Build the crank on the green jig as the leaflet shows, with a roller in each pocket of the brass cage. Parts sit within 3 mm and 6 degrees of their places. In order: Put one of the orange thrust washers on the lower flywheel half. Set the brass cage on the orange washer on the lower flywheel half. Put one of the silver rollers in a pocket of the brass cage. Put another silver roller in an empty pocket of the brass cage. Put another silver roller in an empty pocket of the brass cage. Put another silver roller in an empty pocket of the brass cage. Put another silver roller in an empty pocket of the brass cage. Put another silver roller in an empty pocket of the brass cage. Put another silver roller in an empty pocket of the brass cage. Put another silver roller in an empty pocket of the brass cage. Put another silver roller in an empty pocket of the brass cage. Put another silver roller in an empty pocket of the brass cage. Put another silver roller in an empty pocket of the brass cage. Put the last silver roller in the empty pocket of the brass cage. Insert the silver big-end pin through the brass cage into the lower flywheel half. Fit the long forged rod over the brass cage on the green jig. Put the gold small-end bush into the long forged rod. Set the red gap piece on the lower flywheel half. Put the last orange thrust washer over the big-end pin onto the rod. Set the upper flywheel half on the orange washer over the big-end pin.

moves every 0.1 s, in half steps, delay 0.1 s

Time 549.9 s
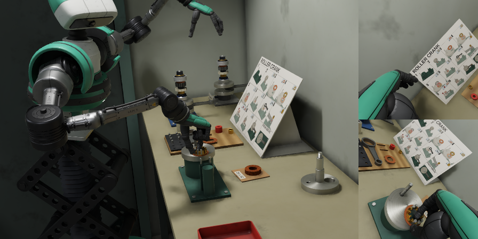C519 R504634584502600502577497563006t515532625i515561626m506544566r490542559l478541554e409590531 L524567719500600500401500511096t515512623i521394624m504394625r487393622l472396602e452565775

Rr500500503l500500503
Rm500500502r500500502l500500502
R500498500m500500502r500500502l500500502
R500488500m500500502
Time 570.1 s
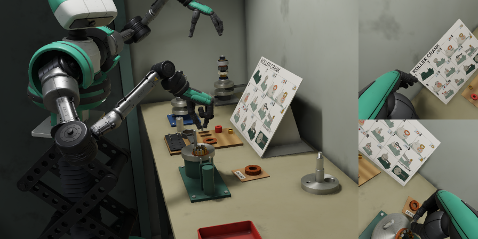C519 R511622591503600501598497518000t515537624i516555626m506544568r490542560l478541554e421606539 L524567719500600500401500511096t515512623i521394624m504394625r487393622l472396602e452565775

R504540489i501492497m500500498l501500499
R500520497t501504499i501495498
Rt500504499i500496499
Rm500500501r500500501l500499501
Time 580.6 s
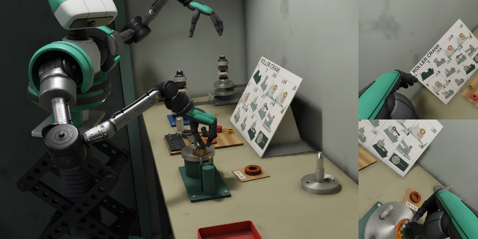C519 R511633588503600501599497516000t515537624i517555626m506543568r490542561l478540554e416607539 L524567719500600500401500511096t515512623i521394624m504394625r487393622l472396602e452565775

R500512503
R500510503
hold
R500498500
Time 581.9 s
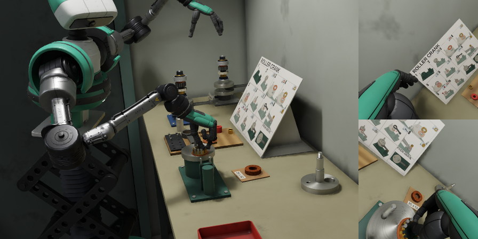C519 R511635588503600501599497516000t515537624i516556626m506543568r490542561l478540554e416608539 L524567719500600500401500511096t515512623i521394624m504394625r487393622l472396602e452565775

Rt500498500i500502500
Rt500497500i500503500
Rt500496500i499504500
Rt500497500i499504500m500500502r500500502l500500502
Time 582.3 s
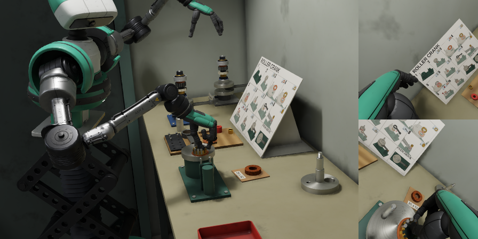C519 R511635588503600501599497516001t515534624i516558626m506543568r490542561l478540554e416608539 L524567719500600500401500511096t515512623i521394624m504394625r487393622l472396602e452565775

Ri499503500
Rm500501503
Rm500500502r500500502l500500502
R500498500i500501500m500500502
R500494500m500500502r500500502
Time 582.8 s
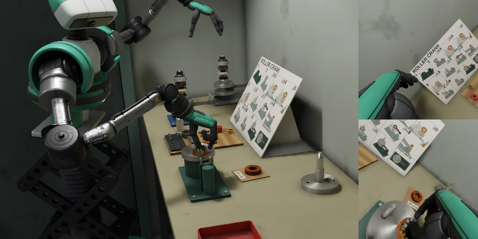C519 R511635588503600501599497516005t515532624i516561626m506544571r490541563l478540557e416608539 L524567719500600500401500511096t515512623i521394624m504394625r487393622l472396602e452565775

R498472501m500500502l500500501
R497448505m500500502r500499501
R490430526500494500500r500499501l501500501
R481428553500486500500
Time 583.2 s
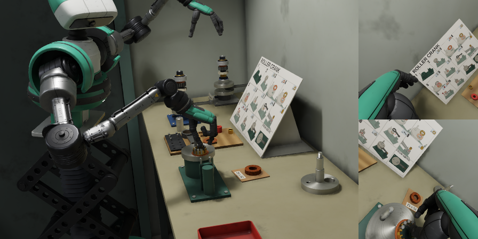C519 R511628589503600501599497516006t515532624i516562626m506544574r490541565l478540558e419606539 L524567719500600500401500511096t515512623i521394624m504394625r487393622l472396602e452565775

R470450582500482500500r500499501
R465478598500482500500l500499501
R461504606500482500500
R460518608500482500500
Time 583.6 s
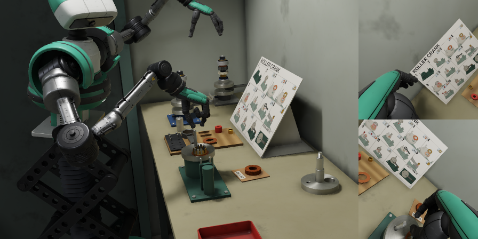C519 R505620606503600501596497528006t515532624i516562626m506544574r490540566l479539559e428609544 L524567719500600500401500511096t515512623i521394624m504394625r487393622l472396602e452565775

R461530606500482500500
R462536604500482500500
R463542602501482502500
R462546601501480502500
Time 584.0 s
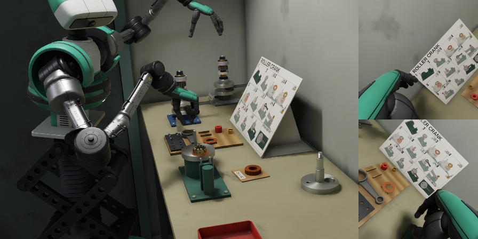C519 R497626627503600501592497540006t515532624i516562626m506544574r490540566l479539560e434617553 L524567719500600500401500511096t515512623i521394624m504394625r487393622l472396602e452565775

R464550600500480500500
R464552597502482499500
R464556597502482499500
R464558594502482499500
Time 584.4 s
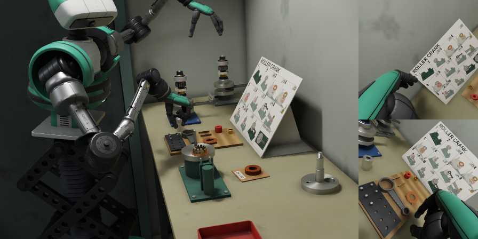C519 R490637647503600501586497551006t515532624i516562626m506544574r490540566l479539560e437625564 L524567719500600500401500511096t515512623i521394624m504394625r487393622l472396602e452565775

R468558586500484500500
R472556575501486502500
R479548557501490502500
R487536538502494499500
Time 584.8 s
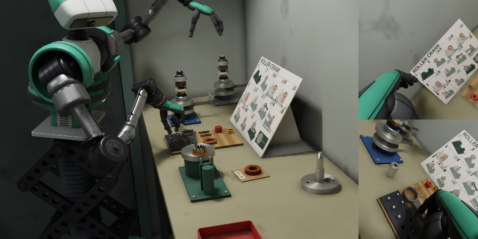C519 R484648664502600501580498561006t515532624i516562626m506544574r490540566l479539560e438630573 L524567720500600500401500511096t515512623i521394624m504394625r487393622l472396602e452565775

R494520518
hold
hold
hold
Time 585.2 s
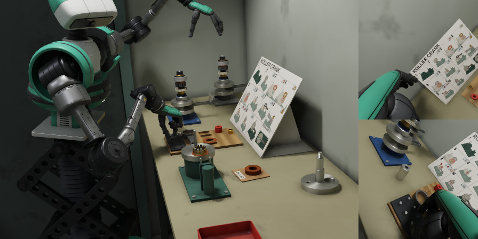C519 R483652668503600502579497562006t515532624i516562626m506544574r490540566l479539560e437631575 L524567719500600500401500511096t515512623i521394624m504394625r487393622l472396602e452565775

hold
R500500500
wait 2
R500502500
R499506498
R497510500
R497512500
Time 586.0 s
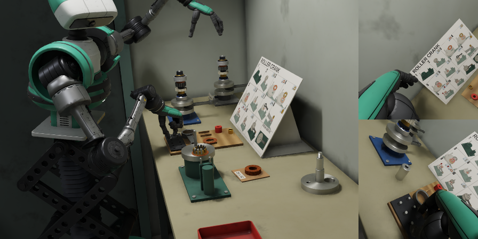C519 R483653668503600502579497562006t515532624i516562626m506544574r490540566l479539560e436631574 L524567720500600500401500511096t515512623i521394624m504394625r487393622l472396602e452565775

R500512500
R500512500
R500512500
R500510500
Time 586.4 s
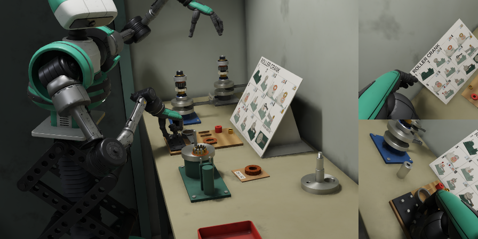C519 R483656668503600502579497562006t515532624i516562626m506544574r490540566l479539560e435632574 L524567719500600500401500511096t515512623i521394624m504394625r487393622l472396602e452565775

R500500500
hold
hold
Rt501499500
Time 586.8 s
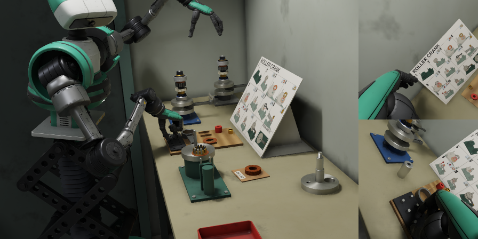C519 R483656668502600502579497562006t515532624i516562626m506544574r490540566l479539560e435632574 L524567719500600500401500511096t515512623i521394624m504394625r487393622l472396602e452565775

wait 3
R500498500
hold
hold
Rt500504500i500495500
R499500498
Ri500495500
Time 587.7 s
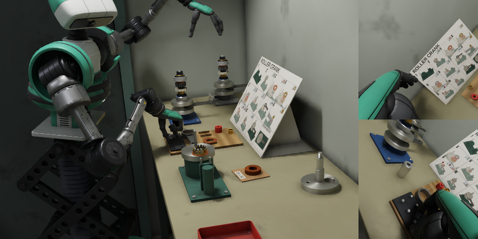C519 R483655668503600502579497562002t516534624i516559626m506544574r490540566l479539560e435632574 L524567719500600500401500511096t515512623i521394624m504394625r487393622l472396602e452565775

Rt500504500i501494500
Ri501495500
Rt500504500i501494499
Rt500502499
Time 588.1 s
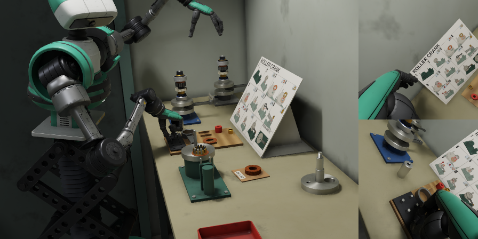C519 R483655668503600502579497562000t515536625i516555626m506544574r490540566l479539560e435632574 L524567719500600500401500511096t515512623i521394624m504394625r487393622l472396602e452565775

Rt500507498i501492497m500500498r500501498l500501498
R500498500t500508497i501491497m500500497r500500497l501500497
R500494500t501510497i502490497m500500497l501501497
R500488500m500500497r500500497l501501497
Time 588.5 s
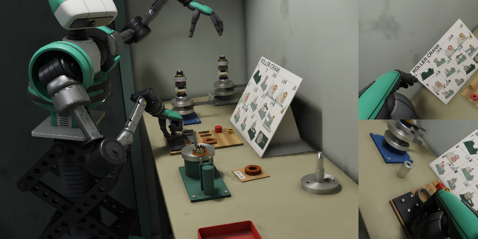C519 R483655668503600502579497562000t515537624i516554626m506544571r491540563l479539557e435632574 L524567720500600500401500511096t515512623i521394624m504394625r487393622l472396602e452565775

R497486500m500500497r500500497
R499478496t501508498i501492497m500500497l500500498
R503466488t501505499i500495498m500500497r500500497l500500498
R508454471m500500497r499501498
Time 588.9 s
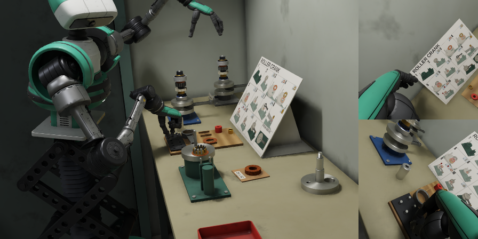C519 R483651667503600502579497562000t515537624i517554626m506544568r491540560l479540554e437631574 L524567720500600500401500511096t515512623i521394624m504394625r487393622l472396602e452565775

R513446449m500500499
R517442428r499501500l500500501
R521442413
R525446405
